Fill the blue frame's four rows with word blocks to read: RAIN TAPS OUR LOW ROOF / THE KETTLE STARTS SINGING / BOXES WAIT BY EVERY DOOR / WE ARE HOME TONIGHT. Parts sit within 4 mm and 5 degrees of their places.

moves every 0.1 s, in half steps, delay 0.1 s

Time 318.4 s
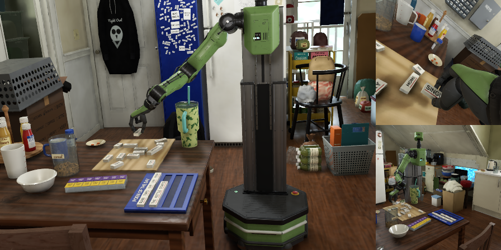C516 R424644740493600506404492526022t515530625i523566625m506566625r490542557e490586794

R463392485507514501500
R459394489505518497500
R461392494504520495500
R462390499502520491500
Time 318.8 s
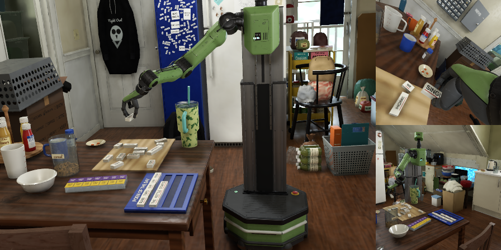C516 R417625737494599510407491535022t515530625i523566625m506566625r490542556e485580787

R468390504502520488500
R471388510500520484500
R478388513495520481500
R486398517494520479500
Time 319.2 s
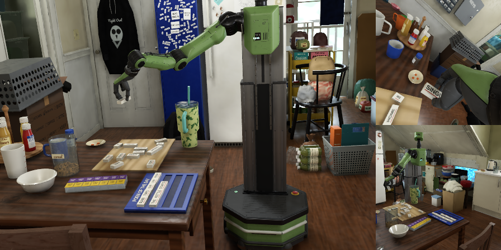C516 R410602738505599510412500548022t515530625i523566625m506566625r490542556e479567778

R496418517495516481500
R500446513496508486500
R501476506
hold
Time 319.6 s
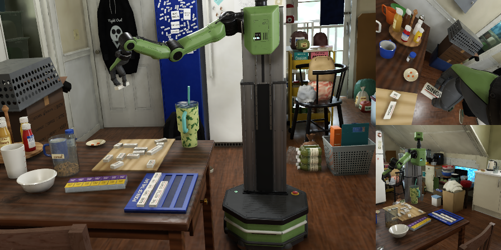C516 R410587741518598505418512556022t515530625i523566625m506566625r490542556e475555773

R500500500500500500500
hold
hold
B500500503
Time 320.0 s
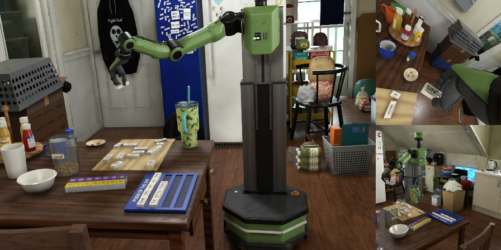C516 R409587741518598505418512556022t515530625i523566625m506566625r490542556e475554773

B500500510
B501500522
R503500497 B501500535
R504500495 B501500547
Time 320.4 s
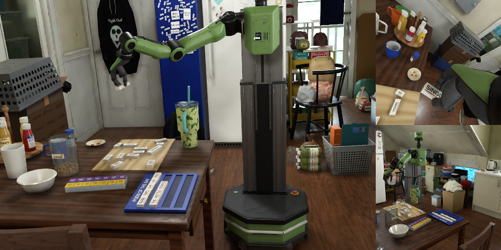C516 R412587734518598506416512552022t515530625i523566625m506566625r490542556e476554770

B501500557
R504500499t500512496r500501500 B502500565
B502500572
R503500497 B502500578
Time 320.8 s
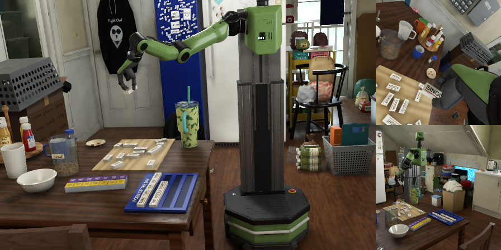C516 R428587704517598509408512538022t515530624i523566625m506566625r490543556e484554751

B502500582
B502500583
B502500583
B502500581
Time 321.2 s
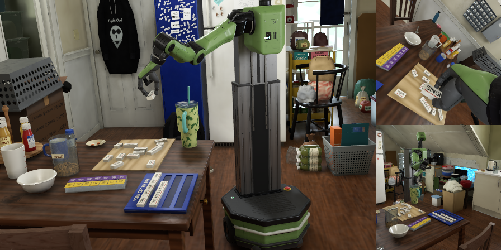C516 R457587667514598513402512516022t514529624i523566625m506566625r490543556e500554727

B502500577
B502500572
B502500564
B502500556
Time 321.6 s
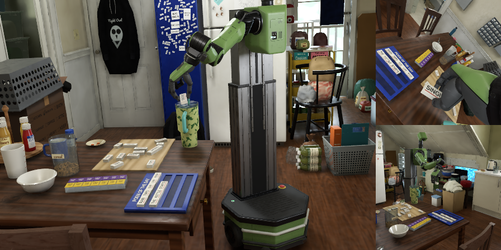C516 R495587638511598516401512492022t514529624i523566625m506566625r490543556e526554704

R498498500 B501500545
B501500534
R496498503 B501500522
hold
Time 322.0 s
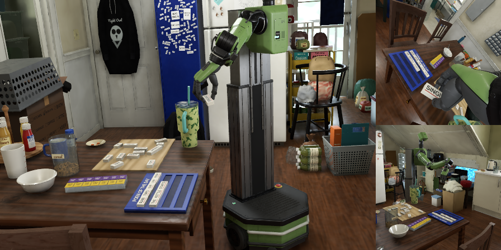C516 R512587628509598517402512482022t514529624i523566625m506566625r490543556e536554698

R496500500 B504500499
B511500490
B521500482
B531499475
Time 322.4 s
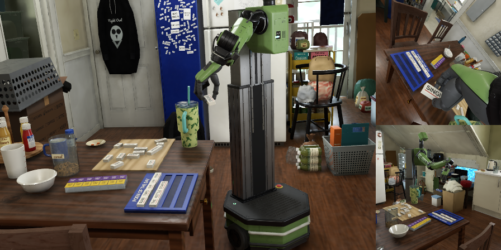C516 R511587627509598516402512483022t514529624i523566625m506566625r490543556e537554696

R502502496 B540499469
B548499464
B554498459
R500500500500502500500 B561498452
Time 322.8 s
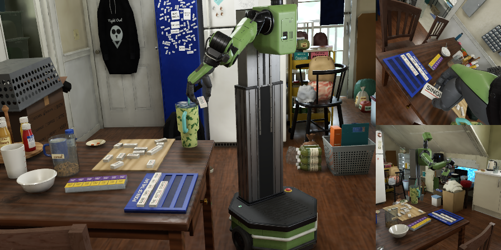C516 R502587620511598516401512494022t514529624i523566625m506566625r490543556e535554685

Rt502512497m500493497 B566497447
B570497444
B572496441
B573496441
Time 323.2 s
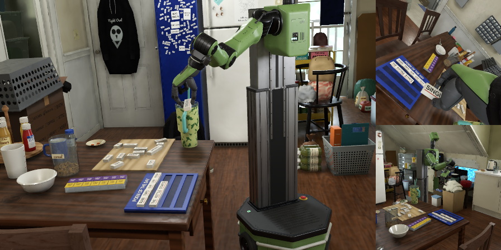C516 R489587613513598514401512508022t515529624i523566625m506565625r490543556e531554675

B574496441
B573496443
B571496444
R500500500 B567496446
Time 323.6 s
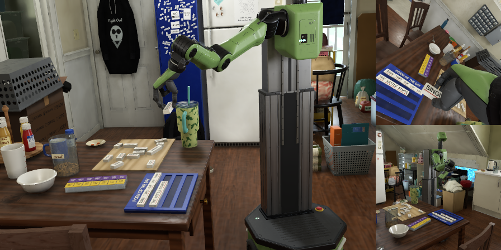C516 R472587607515598511404512525022t515529624i523566625m506565625r490543556e524554661

B563497450
B557497456
B550498461
B543498467
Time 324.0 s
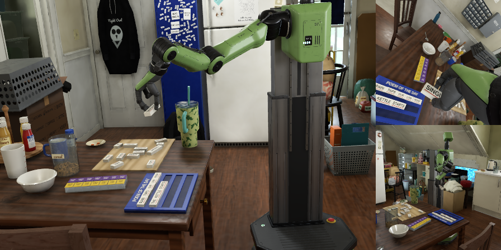C516 R457587605517598509408512538022t515529624i523566625m506565625r490543556e516554650

B534499474
R501498502 B526499480
B516499488
R504498502500498500500 B507499494
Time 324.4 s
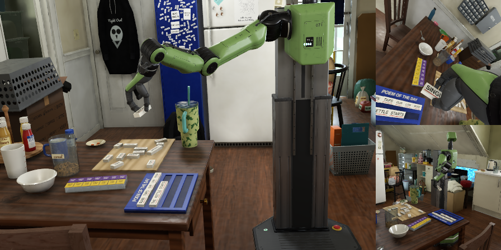C516 R450587603518598508411512545022t515529624i523566625m506565625r490543556e511554644

hold
hold
hold
Rt500512497m500494498
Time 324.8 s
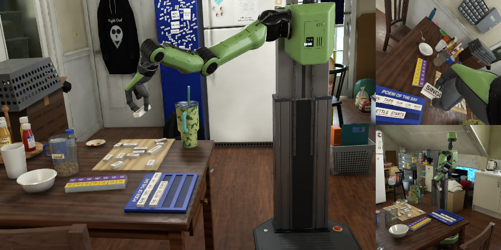C516 R450587603518598508411512544022t515529624i523566625m506565625r490543556e510554643

hold
hold
hold
hold
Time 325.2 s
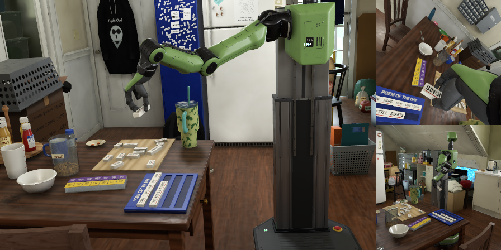C516 R449587604518598508411512544022t514529624i523565625m506565625r490543556e510554644

hold
hold
R500520500502498509500 B500500500
R501544499503494519500
R504576499505490526500
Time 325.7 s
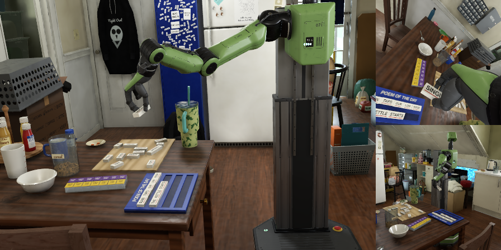C516 R449588604516598509411510544022t514529624i523565625m506565625r490543556e510555644

R511596500504486528500
R521608505503484527500
R526606511499482523500
R532604514498480515500
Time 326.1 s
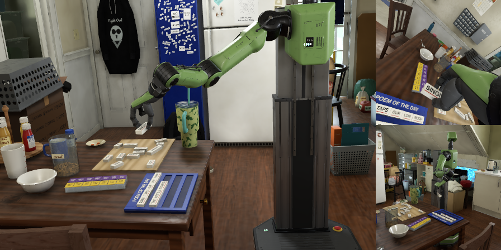C516 R450606604496599512407492536022t514529624i523565625m506565625r490543556e513569654

R536602518497480511500
R539602521495482507500
R541600524494484503500
R543598526493484498500
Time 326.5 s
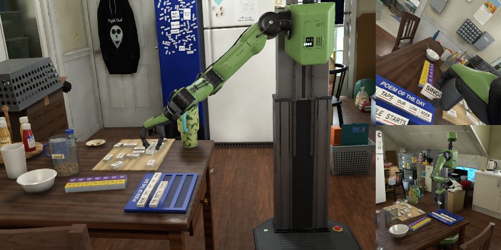C516 R457627608485598509404483523022t514529624i523565625m506565625r490543556e516580668

R539594527493486495500
R529582522495490494500
R519564515496494493500
R512546508497496494500
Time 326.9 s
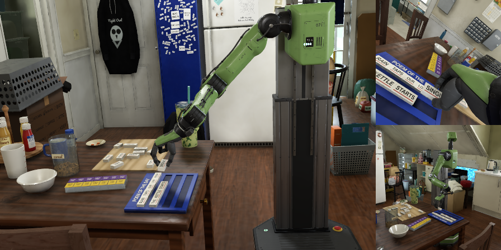C516 R464646613486599503402486515022t514529624i523565625m506565625r490543556e520587677

R508532503
R504516502499500499500
R501506499499500499500
hold
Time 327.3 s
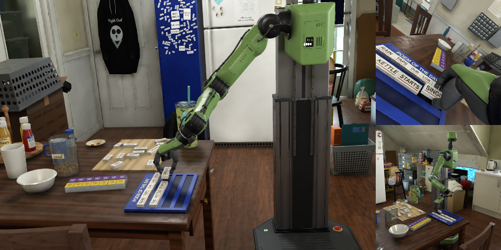C516 R466654614489599501401489513022t514529624i523565625m506565625r490543556e522589678

hold
R500508503499504499500
R500514503496508498500
R499516501
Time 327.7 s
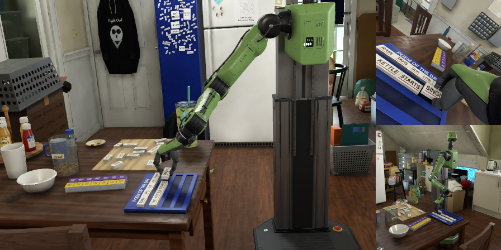C516 R466654614490599501401490514022t514529624i523565625m506565625r490543556e523589678

R499510499499502499500
hold
R499500496
R497500494
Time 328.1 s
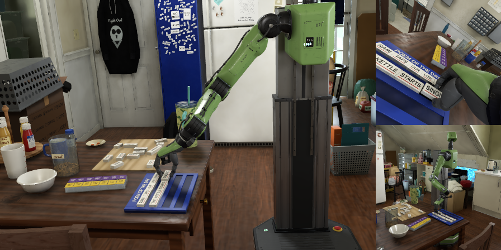C516 R466657614491600500402491517022t514529624i523565625m506565625r490543556e523590676

R499502493500500500500
R500504497
R501504499500500500500t503512497
R501506499
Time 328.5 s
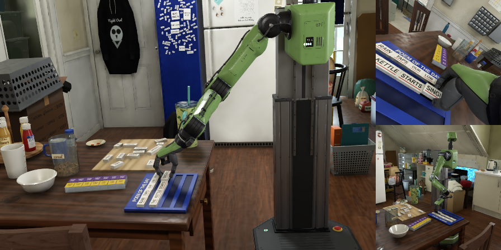C516 R466657614492600500402492517022t514529624i523565625m506565625r490543556e524590675

hold
R500502497500500500500
hold
R501500499
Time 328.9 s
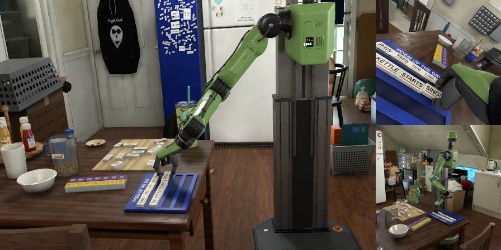C516 R466658614492600500402493517022t514529624i523565625m506565625r490543556e524590675

R504502499
hold
hold
R501500499500500500500
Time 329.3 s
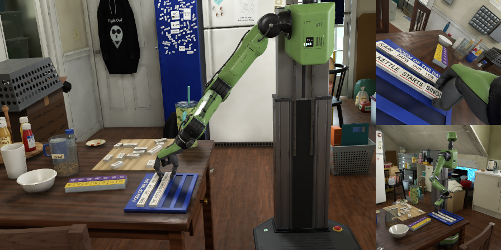C516 R466658614492600500402493517022t515529624i523565625m506565625r490543556e524590675

R501502499
hold
hold
Rt501506499i500497499m500497499
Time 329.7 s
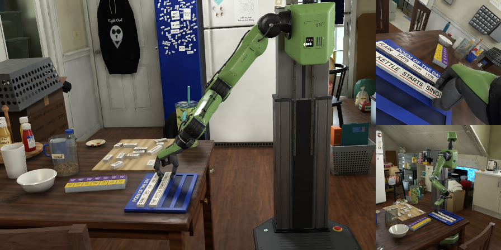C516 R466658614493600499402493517022t515529624i523565625m506566625r490543556e524590675

Rt500499500i500499500m500499500
Rt500498500i500501500m500501500
Rt500497500i500503500m500503500
hold
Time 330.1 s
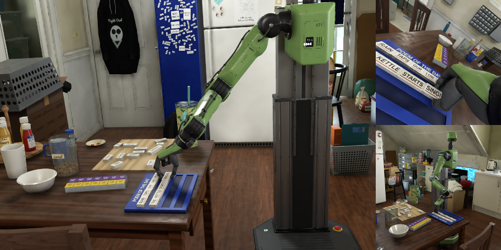C516 R466658613493600499402493517024t514528624i524567625m506567625r490543556e524590675

hold
Rt501497500
hold
Rt501496501i500499500
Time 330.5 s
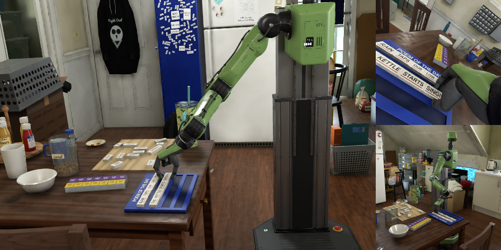C516 R467658613493600499402493517027t514527624i524569625m506569625r490543556e524590675

hold
Rt501496501
hold
hold
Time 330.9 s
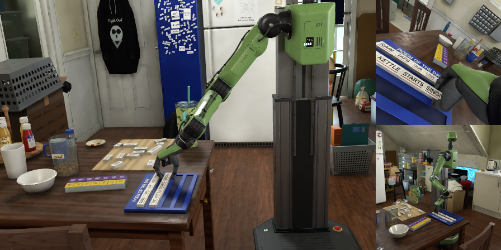C516 R467658613493600499402493517028t515526624i524568625m506569625r490543556e524590675

R500496503t500496501
R500490503501500501500t500495501
R500480503501500504500
R500468500501500504500t500500499r500499502
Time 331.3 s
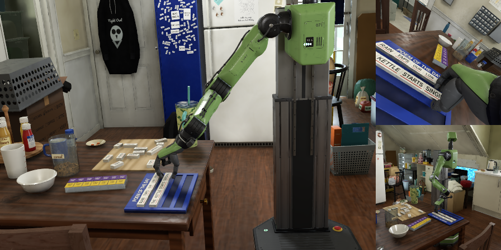C516 R467657613492600500402492517031t515522625i524568625m506569625r490543556e524590675

R500456500503500506500t500502499i500501500r500499505
R503444500504502507500r500499505
R510428502507506507500r500499505
R521416505510512507500r500499504
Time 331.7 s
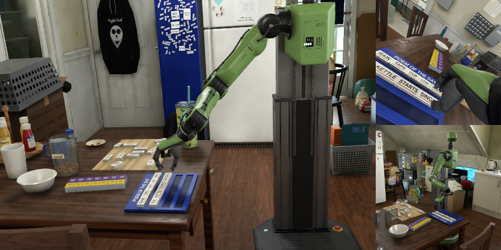C516 R467648614487599502402487517031t515524624i524569625m506569625r490542561e522588678

R538420511510518505500r500498504
R553434516511524500500
R553454519509524498500
R545470516507520496500
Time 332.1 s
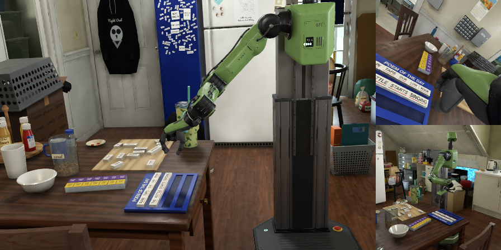C516 R475632617486598510406483529031t515524624i524569625m506569625r490540566e519586678

R526484511506512497500
hold
hold
hold
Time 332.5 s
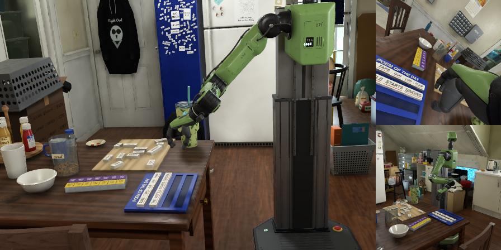C516 R479630619488598514408483535031t515524624i524569625m506569625r490540566e520586677

hold
hold
R500502500
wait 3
B503500498
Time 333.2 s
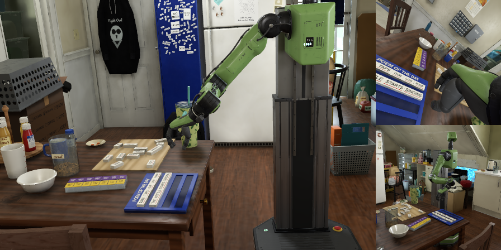C516 R479630619488598514408484535031t515524624i524569625m506569625r490540566e520586677

B510500494
B521500486
B533499479
B544499472
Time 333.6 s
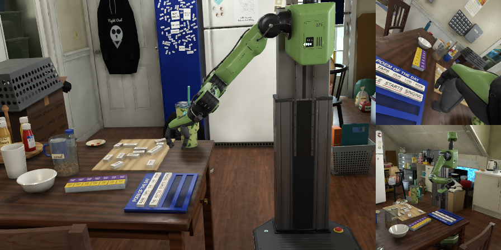C516 R478630618488598514409484537031t515524624i524569625m506569625r490540566e519586675

B553499467
B561498462
B566498457
B570497455
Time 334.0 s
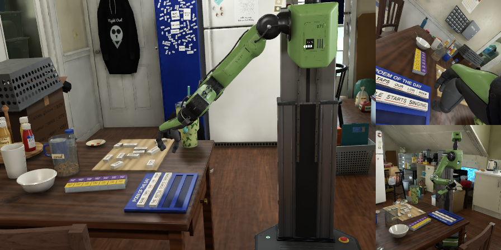C516 R469630611489598515412483545031t515524624i524569625m506569625r490540566e515586664

B571497454
B570497453
R499500502 B567497457
B563498460
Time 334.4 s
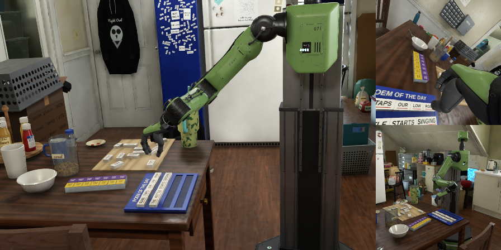C516 R454630603492598517419483556031t515524624i524569625m506569625r490540566e508586650

B556498464
B548498469
B538499475
B527499484
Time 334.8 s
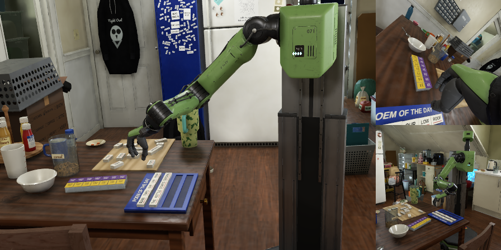C516 R442630599494598518426483565031t515524624i524569625m506569625r490540566e501586640

R502498501 B515499491
B506500494
B503500489
B506499476
